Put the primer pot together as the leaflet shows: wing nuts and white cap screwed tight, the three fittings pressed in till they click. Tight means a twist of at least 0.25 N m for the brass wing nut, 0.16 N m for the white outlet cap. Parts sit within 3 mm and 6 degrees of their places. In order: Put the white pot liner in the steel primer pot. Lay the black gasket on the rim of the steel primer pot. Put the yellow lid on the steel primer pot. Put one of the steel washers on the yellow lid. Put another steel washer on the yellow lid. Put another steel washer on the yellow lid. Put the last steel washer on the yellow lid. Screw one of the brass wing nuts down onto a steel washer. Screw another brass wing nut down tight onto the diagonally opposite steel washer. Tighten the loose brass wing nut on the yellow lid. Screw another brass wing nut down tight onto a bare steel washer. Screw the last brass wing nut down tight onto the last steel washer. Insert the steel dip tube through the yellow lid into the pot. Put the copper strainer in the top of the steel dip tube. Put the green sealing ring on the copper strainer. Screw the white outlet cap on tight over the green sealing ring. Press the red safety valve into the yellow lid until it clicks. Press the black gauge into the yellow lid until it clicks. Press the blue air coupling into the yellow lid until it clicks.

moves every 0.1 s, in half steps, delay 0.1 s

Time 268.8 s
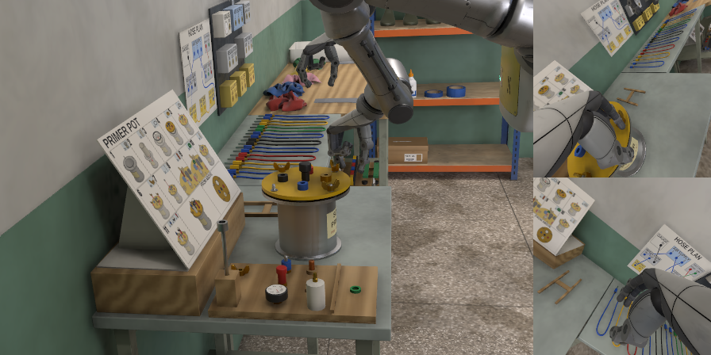C520 R531599711499600500401499515044t514520634i526581635m507581636r489544571e630530750 L540628615500600500578500437020t514477634i518427634m506453580r489456571e530518540

L470500494i498498501e502492494
L474500503i498495501
L477500511i498492501
L485500517i498491501
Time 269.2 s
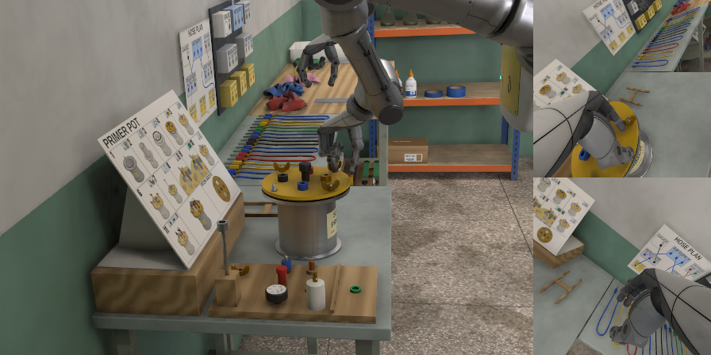C520 R531599711499600500401499515044t514520634i526581635m507581636r489544571e630530750 L535628614500600500578500437018t514476634i517430634m506453580r489456571e531517538

L493500520i498490501
L505498520i499490501
L513498521
L521498517i500494501
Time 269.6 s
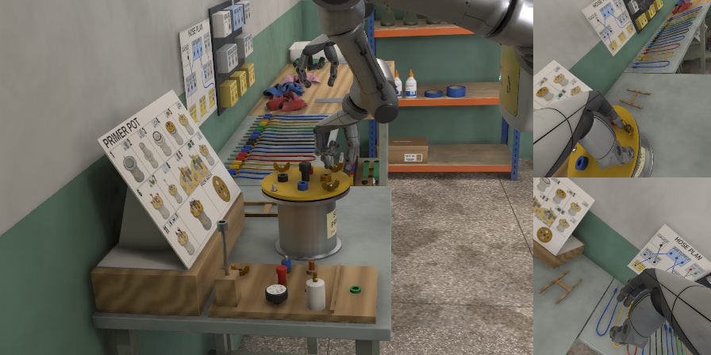C520 R531599711500600500401500515044t514520634i526581635m507581636r489544571e630530750 L534628618500600500578500438023t514476634i515422635m507453580r489456571e531517541

L523498513
L514498509i501499500
L500496504t500498500e502494506
L492494500t501495500i501504499e502492498
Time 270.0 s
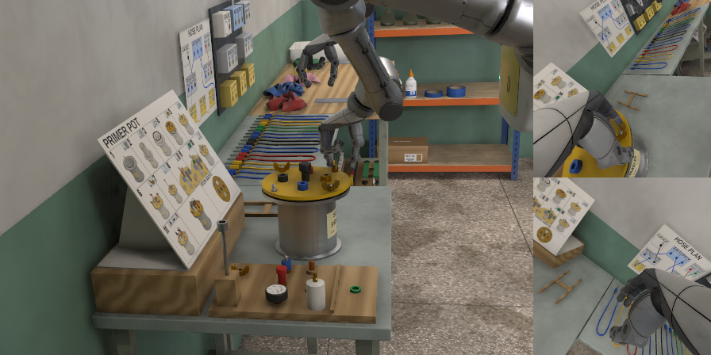C520 R531599711500600500401500515044t514520634i526581635m507581636r489544571e630530750 L536628621500600500578500438025t514476634i515417636m506453580r489456571e531518545

L490492497t501492500i500502499e504492500
L490492497t500499500i500502500
L490492497t500493498i501510498m500500499r500500499
L492496500t500501500i500501500m500501500r500500501
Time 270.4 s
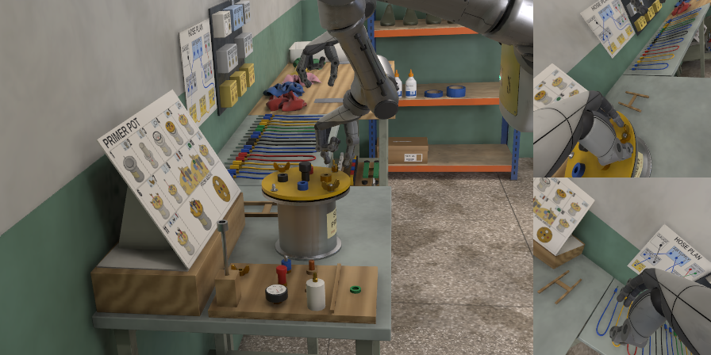C520 R531599711499600500401499515044t514520634i526581635m507581636r489544571e630530750 L534627621500600500578500437019t515471634i516420635m506453580r489456571e531515545

L494498500t500498500i500502500
Lt500500501i500502501m500500501r500500501
Lt500498501i500508501
Lt500497500i500510500
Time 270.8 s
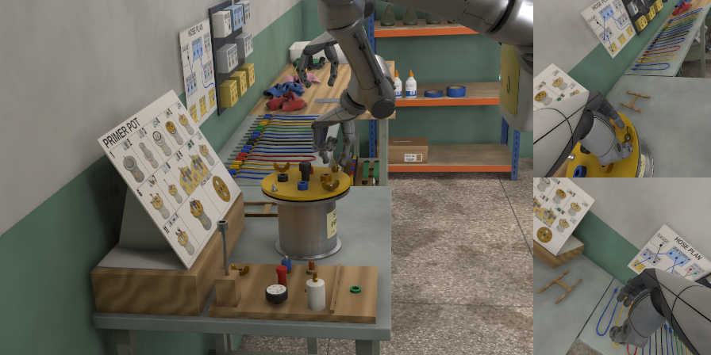C520 R531599711500600500401500515044t514520634i526581635m507581636r489544571e630530750 L533626622500600500578500437014t515469634i517424635m507453580r489456572e531515544

Lt501497500i500505500
Lt500499500i500503500
Lt501488496i502512496m500500498r500500498
L502504496500506500500t500499500i500502500m500499500r500500499
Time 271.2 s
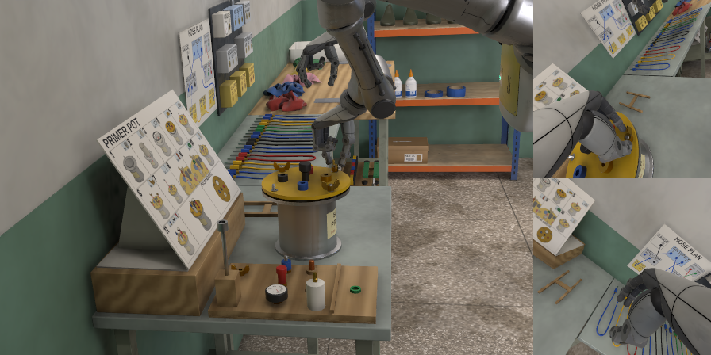C520 R531599711499600500401500515044t514520634i526581635m507581636r489544571e630530750 L533626622500600500578500437008t516466634i517432636m507453580r489456572e531515544

L502508496500514500500t500493498i501507498m500500499r500500499
L502508496500524500500t500490497i501511496m500500497r500500497
L500506496500536500500t500493498i501508497
L502504496500550500500t500497500i501505499m500500497r500500497e498508464
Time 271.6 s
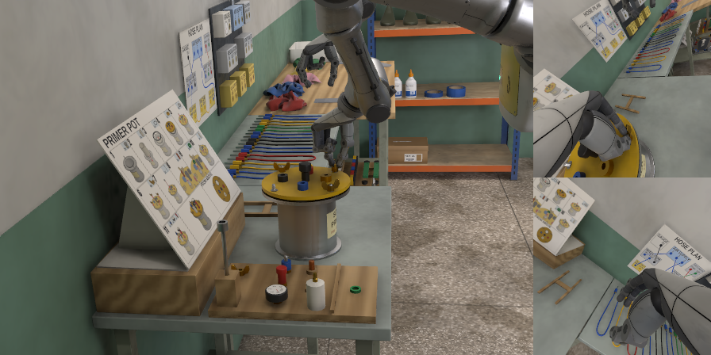C520 R531599711499600500401499515044t514520634i526581635m507581636r489544571e630530750 L532628621499600500569500428000t518457632i518440633m507453578r489456569e531517542

L502502496500560498500t499503501i500501500m500500497r500500497
L502502494500564498500t499505502i500499501m500500497r500500497
L502504494500564498500t498506502i499498501m500500497r500500497
L502504494500560500500t498507502i499497501m500500497r500499498
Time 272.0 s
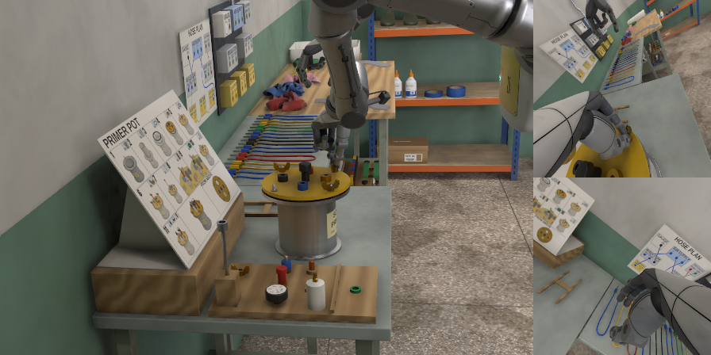C520 R531599711499600500401499515044t514520634i526581635m507581636r489544571e630530750 L532628622500600500532500405000t518457632i518440634m507453574r489456565e531518534

L502504496500556500500t499506501i500496501m500500499r500499500
L502504496500552498500i499496501m500500502r500499502
L502504496500550498500t499503500m500500503r500500503
L502504498500548500500i499496501m500500503r500501503
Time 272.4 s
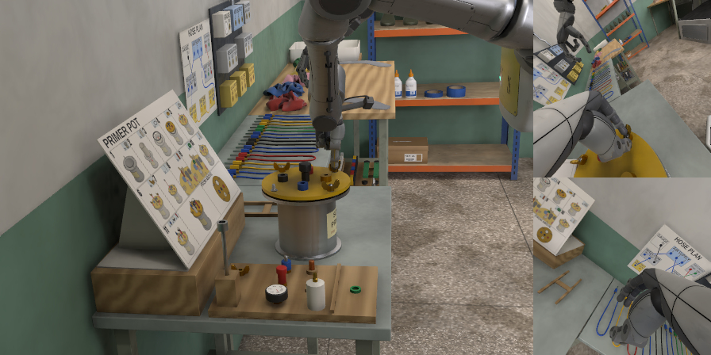C520 R531599711499600500401499515044t514520634i526581635m507581636r489544571e630530750 L532628621500600500492500400001t516463633i517439634m507453574r489455565e530520531

L504504498500546500500m500500503r500501503
L504504498500544498500t500499500i500497501e491526512
L504504498500540498500t500496500i500500501m500500501r500499500
L504504496498538500500t500494499i500502500m500500497r500499498
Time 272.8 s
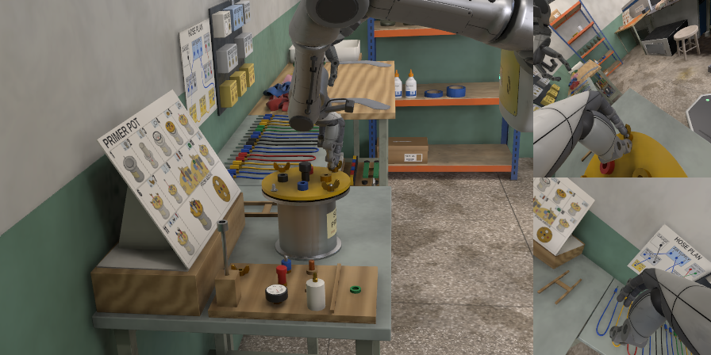C520 R531599711499600500401500515044t514520634i526581635m507581636r489544571e630530750 L532628622500600501460501408003t516465634i517439634m507453577r489456569e529523532

L504504496498534500500t500495499r500500497
L506504496498522500500t500496499i500501500m500500497r500500497
Lt500498499i500499500
L504504494500502500500t500499500i500498501r500499500
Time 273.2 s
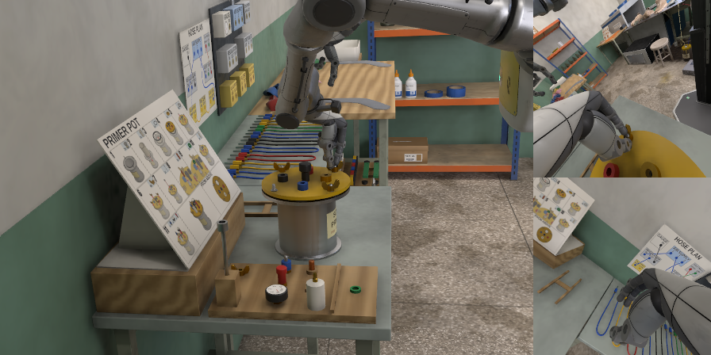C520 R531599711500600500401500515044t514520634i526581635m507581636r489544571e630530750 L532628622500600500443500418001t516463634i517439634m507453574r489456565e529525535

Lm500500501r500500502
L504504496500504500500t500500501i500498501m500500502
L506504496498514500500m500500503r500501502
L506504496498526500500i500497501r500501502
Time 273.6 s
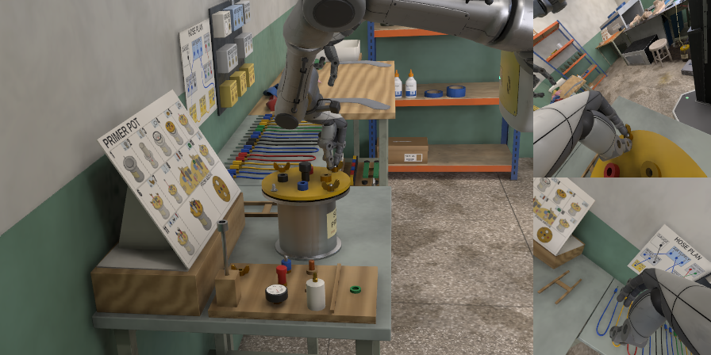C520 R531599711499600500401499515044t514520634i526581635m507581636r489544571e630530750 L532627622500600501441500419002t516464634i517439634m507453575r489456567e529525535

L506504496500532500500m500500502
L506504496500534500500r500500502
L506504496498534500500m500500502
L506504496498534500500
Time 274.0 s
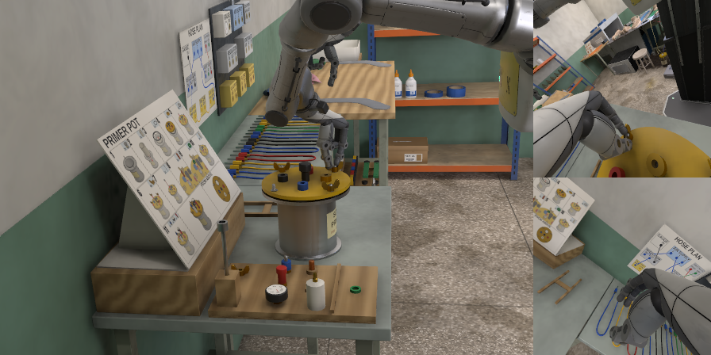C520 R531599711500600500401500515044t514520634i526581635m507581636r489544571e630530750 L532627622500600501425500434002t516464635i517438635m507453577r489456569e528527539

L506504496498534500500
L506504496500534500500
L506504496500526500500
L506504494498516500500
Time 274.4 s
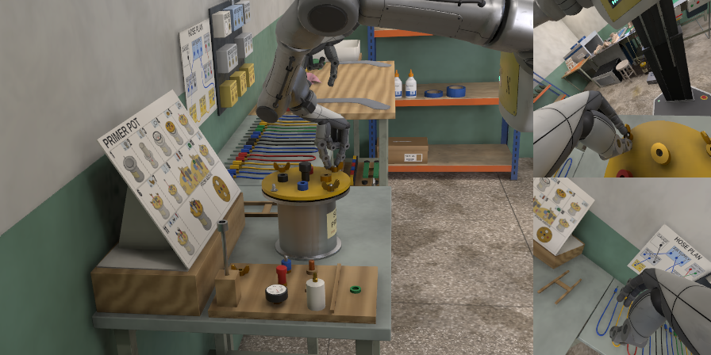C520 R531599711500600500401500515044t514520634i526581635m507581636r489544571e630530750 L531627622500600501412500453002t516464635i517438635m507453579r489456570e528528545

L506504494498512500500r500500501
L506504494498514500500
L506504494500514500500
L506504494500512500500
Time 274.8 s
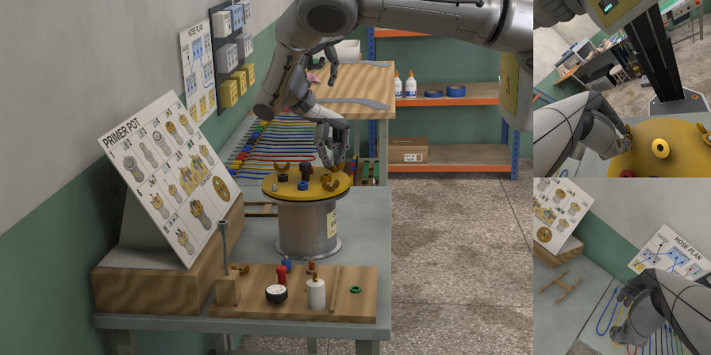C520 R531599711500600500401500515044t514520634i526581635m507581636r489544571e630530750 L531627622500600500408500461002t516464635i517438635m507453579r489456570e528529547

L506504494500512500500
L506504494498514500500
L506504494498514500500
L506504494500512500500
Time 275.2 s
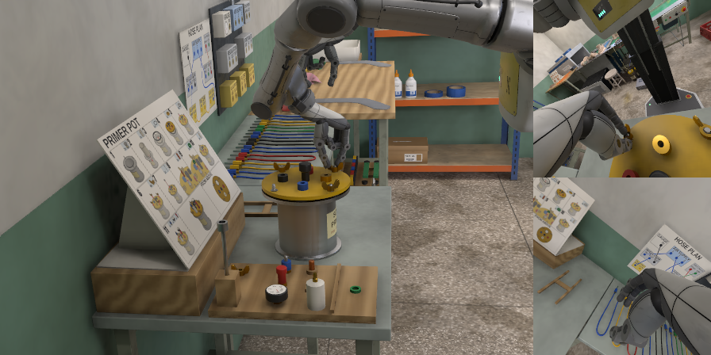C520 R531599711500600500401500515044t514520634i526581635m507581636r489544571e630530750 L531627622500600500405500469002t516464635i517438635m507453579r489456570e528530549

L506504494500512500500
L506504494500512500500
L506504494498510500500
hold
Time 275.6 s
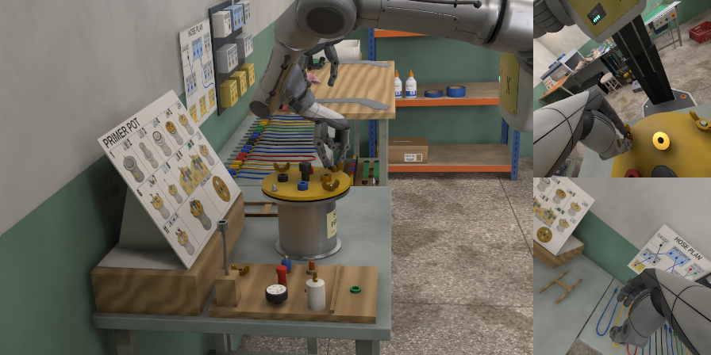C520 R531599711500600500401500515044t514520634i526581635m507581636r489544571e630530750 L531627622500600501403500476002t516464635i517438635m507453579r489456570e528530551

hold
L506504494500514500500
L506504494500528500500
L506504494500534500500
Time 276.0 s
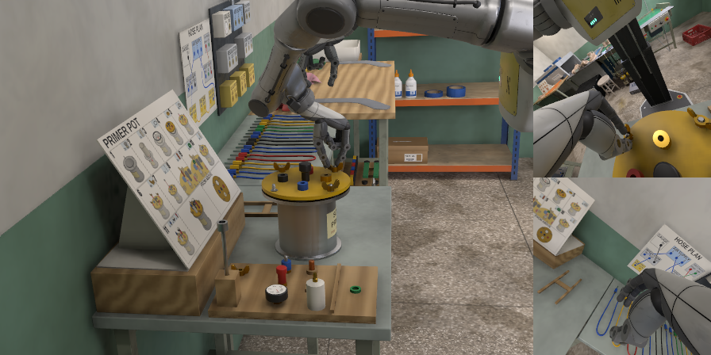C520 R531599711500600500401500515044t514520634i526581635m507581636r489544571e630530750 L531627622500600500402500482002t516464635i517438635m507453579r489456570e528530553

L506504494500536500500
L506504494498536502500
L506504494498536502500
L506504494500536500500
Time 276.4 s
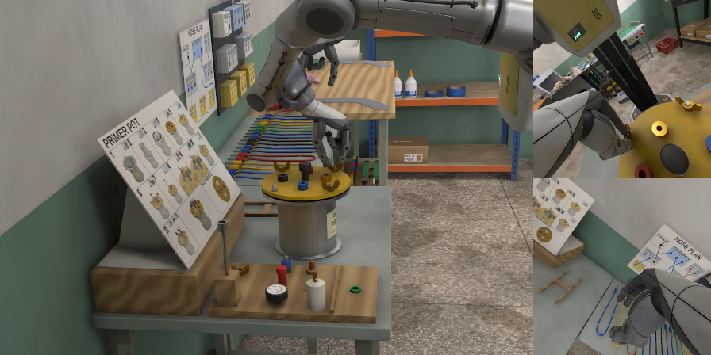C520 R531599711500600500401500515044t514520634i526581635m507581636r489544571e630530750 L531627622500600500400500506002t516464635i517438635m507453579r489456570e528531559

L506506492500534500500t500501499i500496500
L506506492498522500500
Lt500499500i500498501
hold
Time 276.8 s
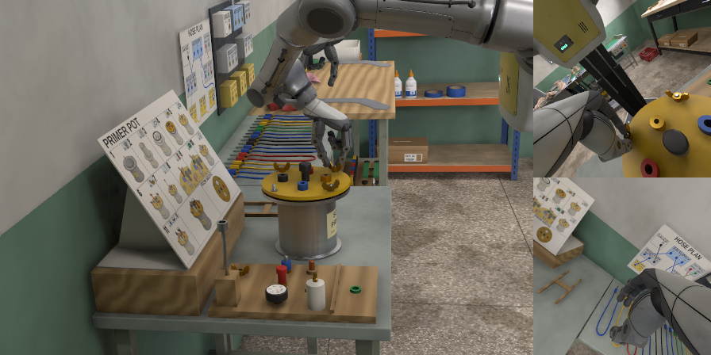C520 R531599711500600500401500515044t514520634i526581635m507581636r489544571e630530750 L532628623500600500403500523003t516464634i517438634m507453579r489456570e529532563

Lt500495499i500503500m500500499r500500499
L502498496500500500500t500498499i500499500m500500498r500500498
Lt500496499i500501500m500500497r500500497
hold
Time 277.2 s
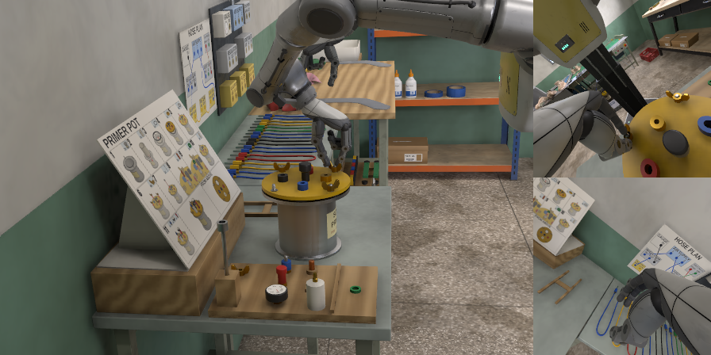C520 R531599711500600500401500515044t514520634i526581635m507581636r489544571e630530750 L531627623501600500402501522002t516463634i517438635m507452578r489456569e529532564

hold
L502498498500500500500
hold
hold
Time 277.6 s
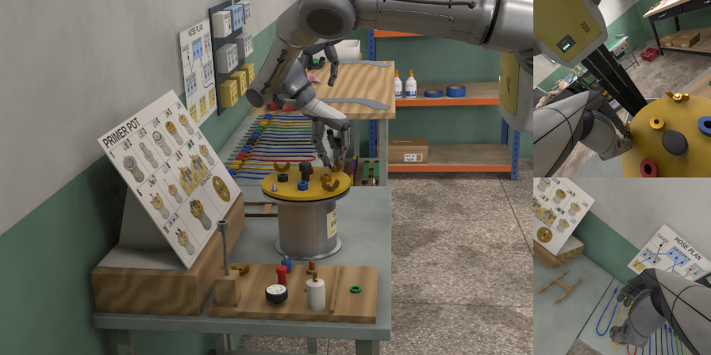C520 R531599711499600500401499515044t514520634i526581635m507581636r489544571e630530750 L531627623501600500402501521002t516463634i517438635m507453576r489456567e529532564

hold
L504498496500498502500
L506502494502474502500t500499500i500501500
L506502492502448502500t500500499i500499500
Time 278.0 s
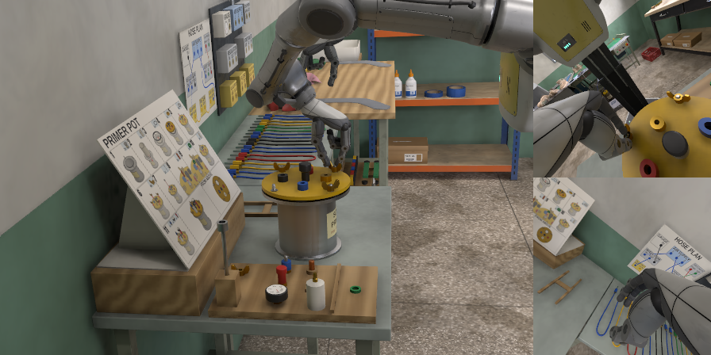C520 R531599711500600500401500515044t514520634i526581635m507581636r489544571e630530750 L531627623501600500402501518002t516463634i517438635m507453576r489456567e529532563

L504490492500458502500t500500499
L504474494500482500500t500501500
L504464496i500496501
L500464496t499503500i499496500m500500501r500500501
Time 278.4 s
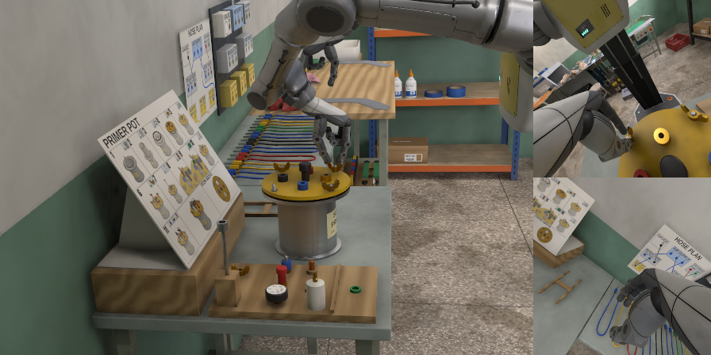C520 R531599711500600500401500515044t514520634i526581635m507581636r489544571e630530750 L532624622500600500400500494003t516464634i517437635m507453576r489456567e528530556

L498470494t499505500i499493500m500500502r500500502
L496476492500498500500t499506500i499493500r500500503
L494482492500488500500m499500502
L493486490500474500500m499500502r500500502
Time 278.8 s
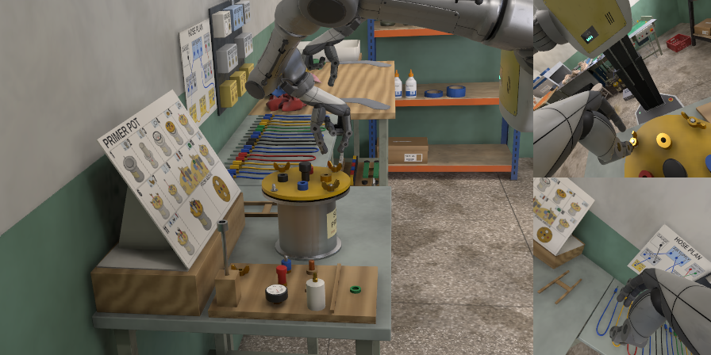C520 R531599711500600500401500515044t514520634i526581635m507581636r489544571e630530750 L531618621500600500400500492012t515469634i516430635m507453578r489456570e529526553

L495488488500460500500
L495488488502448500500m500500501e501486452
L495490490502444500500
L495492490502442500500
